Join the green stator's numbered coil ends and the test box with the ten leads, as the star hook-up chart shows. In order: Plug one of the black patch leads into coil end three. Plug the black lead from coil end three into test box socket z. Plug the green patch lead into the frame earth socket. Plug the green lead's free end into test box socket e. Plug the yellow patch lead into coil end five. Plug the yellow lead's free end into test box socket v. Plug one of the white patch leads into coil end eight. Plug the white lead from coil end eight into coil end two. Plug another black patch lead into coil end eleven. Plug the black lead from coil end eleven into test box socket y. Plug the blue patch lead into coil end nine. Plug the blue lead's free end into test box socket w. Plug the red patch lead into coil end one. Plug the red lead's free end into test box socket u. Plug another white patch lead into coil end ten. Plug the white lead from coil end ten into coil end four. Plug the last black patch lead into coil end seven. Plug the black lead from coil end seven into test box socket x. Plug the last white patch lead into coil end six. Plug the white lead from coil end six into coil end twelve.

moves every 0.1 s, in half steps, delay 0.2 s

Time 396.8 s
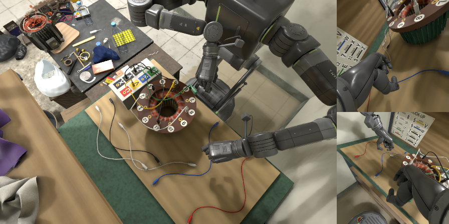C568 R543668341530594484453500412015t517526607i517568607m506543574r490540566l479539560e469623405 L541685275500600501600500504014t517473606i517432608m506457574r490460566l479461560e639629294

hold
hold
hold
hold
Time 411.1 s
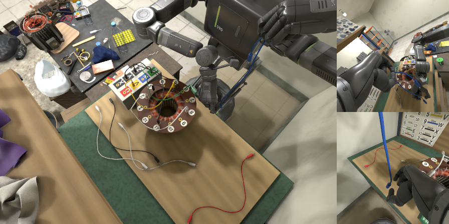C568 R549672321550585484460506408013t517527606i517566607m506543574r490540566l479539559e471634402 L554584327467594508591534477000t518460607i519449608m506455563r490457556l478459551e639605298

R501498503
Rt500498501i500501501l500500501
hold
Rt499500500
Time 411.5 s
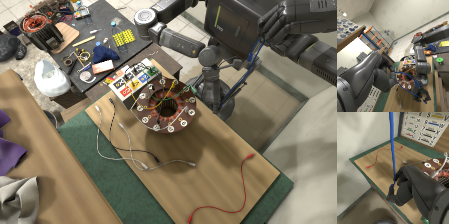C568 R551671321550585483461505408012t518528606i517567607m506543574r490540566l479539559e473634400 L554584327467594508591534477000t518460607i519449608m506455563r490457556l478459551e639605298

Rt500503499i500497499m500500499r500500499l500500499
R500498504t500503500i500497500m500501500l501500500
Rt500505500i500495500m500501500
Ri500495500m500500501
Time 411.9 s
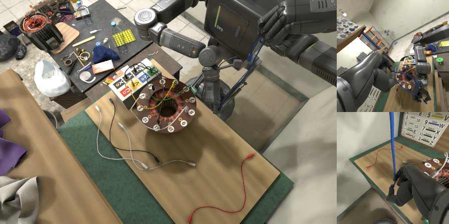C568 R551671321550585483461505408010t517529606i518565607m506543574r490540566l479539559e473634400 L554584327467594508591534478000t518460607i519449608m506455563r490457556l478459551e639605298

Ri500495500
Ri500495500
Rt500502500i500495500
Rt501502500i501495500
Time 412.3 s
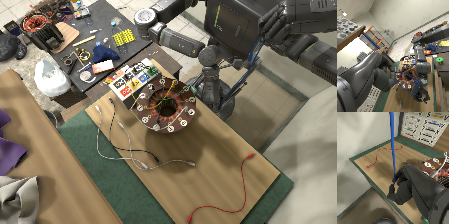C568 R551671321550585483460505408004t517533606i518560608m506543575r490540566l479539560e473634400 L554584327467594508591534478000t518460607i519449608m506455563r490457556l478459551e639605298

Rt501503500i501495500
Rt500499499i500499499
Rt500506496i501494496m500500498r500500499l500500499
Rt501513493i502489492m500500497r500500497l500500497
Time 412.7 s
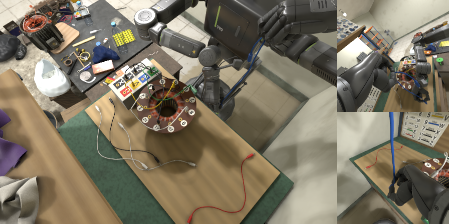C568 R551671321550585483460505408001t518534607i519556609m506543575r490540566l479539560e473634400 L554584327467594508591534478000t518460607i519449608m506455563r490457556l478459551e639605298

Rt502517490i503485490m500500497
Rm500500497r500500497l501500497
Rt502518490i501483489m500500497r500500497l501501497
Rm500500497
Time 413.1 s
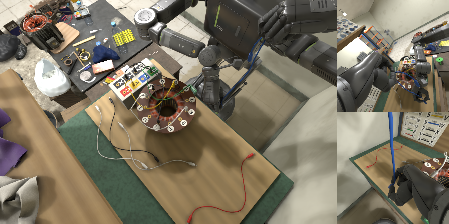C568 R551671321550585483460505408001t517534606i520556608m506544571r490540563l479539557e473634400 L554584327467594508591534477000t518460607i519449608m506455563r490457556l478459551e639605298

Rm500500497r500500497l500500498
Ri503483488m500500497r500500497l500500498
R499494502 L497500501502498501500
R495470502499498502500m500500497r500501498l500501498 L491510491504490500500
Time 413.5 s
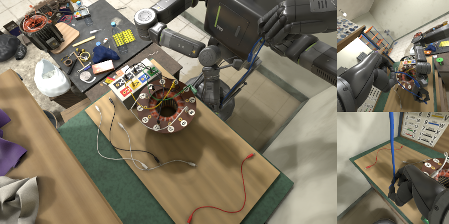C568 R551671321550585483460505408000t517534607i519556609m506544568r490540560l479540554e473634400 L554584327467594508591534477000t518460607i519449608m506455563r490457556l478459551e639605298

R491438500500496504500 L484522478510480498500
R486408497501496507500e500432500 L479530471513474498500
R481394497501494507500m500501498r499501499l500501499e504424502 L477532470513474498500
R475388496501492507500e503428506 L476532467513474498500
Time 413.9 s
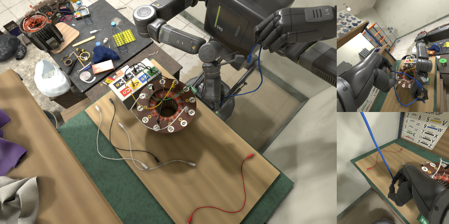C568 R549663321549586484462505408001t517534607i519556609m506544565r491541558l479540552e472631400 L552587324467594509593534488000t518460607i519449608m506455563r490457556l478459551e640606298

R463394494503492508500 L476532469513472498500
R439420488502492510500r500501499 L476534467513472498500
R412450483502490510500 L476532469513472498500
R393478480502490510500 L476532469513472498500
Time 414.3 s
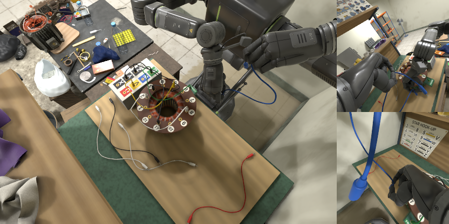C568 R543642319545589488466504406001t517534607i519556609m506545563r490541557l478541551e473616402 L547594317466593512594533509000t518460607i519449608m506455563r490457556l478459551e642609298

R387490479502490510500 L474532468513472498500
R388498477501492512500 L476534467513472498500
R394502478501492512500e489508512 L478532468513472498500
R404524481501490512500e490514511 L479532466513472498500e498502499
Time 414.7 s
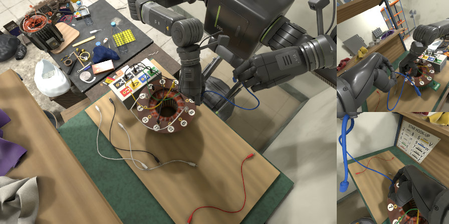C568 R519638314538592492473503404001t517534607i519556609m506545563r490542556l478541551e468616407 L542602309465593514590529532000t518460607i519449608m506455563r490457556l478459551e642612298

R423548487501490512500 L478532468513474498500
R456572493499492511500 L477528470513474498500
R485588499500494509500 L479534471513474498500
R505574496 L478528473513474498500
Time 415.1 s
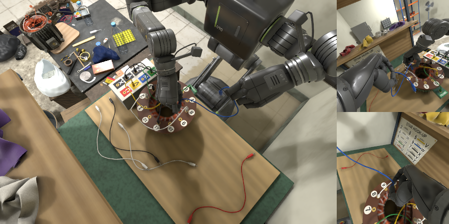C568 R503647310531595495479502402001t517534607i519556609m506545563r490542556l478541551e466621409 L537609302464592516583523552000t518460607i519449608m506455563r490457556l478459551e641612297

R511548488 L481526476510478498500
R519524481 L490514485505486498500
R520510479 L497504496
R515500485 L501498503500498500500
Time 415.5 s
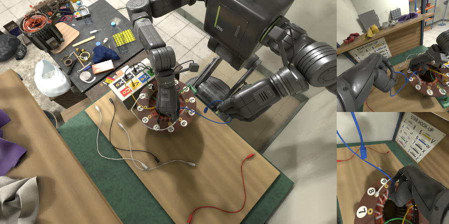C568 R504659308530595496481501402001t517534607i519556609m506545563r490542556l478541551e466627408 L533615296463591518575518564000t518460607i519449608m506455563r490457556l478459551e639612296

hold
hold
hold
hold
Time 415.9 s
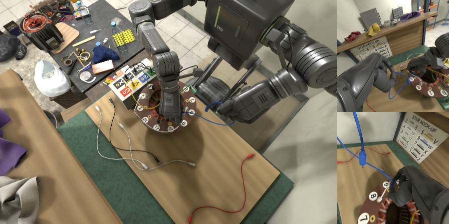C568 R506660305529595496481501402001t517534607i519556609m506545563r490542556l478541551e469628405 L533615296463591518574517566000t518460607i519449608m506455563r490457556l478459551e639612296

hold
L503496504
hold
hold
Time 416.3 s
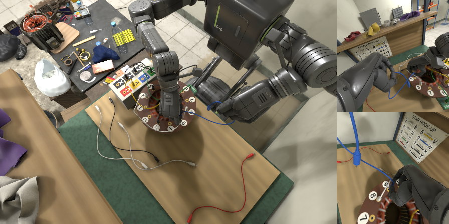C568 R506660305529595495481501402001t517534607i519556609m506545563r490542556l478541551e469628405 L533615296463591518574517565000t518460607i519449608m506455563r490457556l478459551e639612296

hold
hold
hold
hold
